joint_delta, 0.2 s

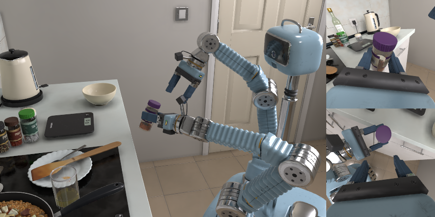R joints 86 -37 108 49 29 95 142, 345 149 1033, 33 40 -85, 93 -30 22, 72. L joints 9 -41 16 135 39 -2 111, 408 240 967, 100 -3 -5, -5 -93 -35, 46. Torso joints 248. Camera -215 1117 1524, 48 -76 -44, -84 -54 0

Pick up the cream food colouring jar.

R531487511461517514505500 L362489440558444466455490
